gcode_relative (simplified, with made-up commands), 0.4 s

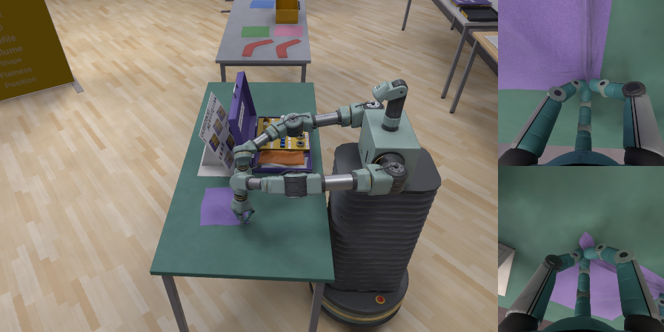R 649 -49 16, 4 -5 -100, -3 100 -5, 0, tips 0 -2 146, 12 7 140, -1 8 146. L 640 164 14, 3 6 -100, -85 -53 -6, 10, tips 0 22 142, 4 8 145, -5 7 145. Base. Camera 477 1306 1354, 8 -75 -66, -100 -7 -4

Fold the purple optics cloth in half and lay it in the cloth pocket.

T1 G91 G1 X-1.3 Y0.7 Z2.7 A0.0 B0.0 C0.0 S30.4
T2 G91 G1 X-1.4 Y0.1 Z1.9 A0.0 B0.0 C0.0 S38.0
T2 M100 (thumb) 0.0 -1.0 0.3
T2 M100 (index) -0.4 -0.7 1.1
T2 M100 (middle) 0.6 0.4 -0.3
